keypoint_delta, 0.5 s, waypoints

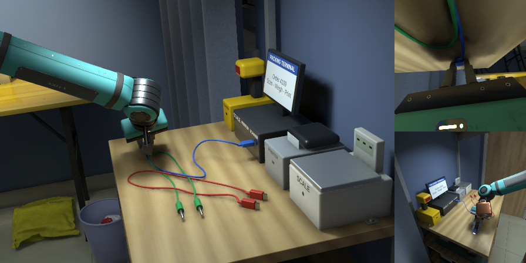R -186 498 1223, -13 74 66, -94 12 -31, 19. Camera 1338, -3 37 93, 100 9 0

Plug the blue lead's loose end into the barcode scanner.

R511504503477506492485496495
